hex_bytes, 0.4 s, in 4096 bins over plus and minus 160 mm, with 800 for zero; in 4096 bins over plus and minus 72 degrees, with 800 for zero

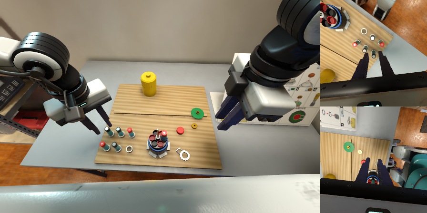R 173 304 164, -1 100 1, -7 1 -100, 25. L -195 380 184, -1 100 0, -77 -1 -63, 32. Base. Head -2 55. Camera 1323, 0 82 57, 100 0 0

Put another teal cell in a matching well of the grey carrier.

B6979F7BB800800800CE798452C9667F98066CFC0D800800800800800
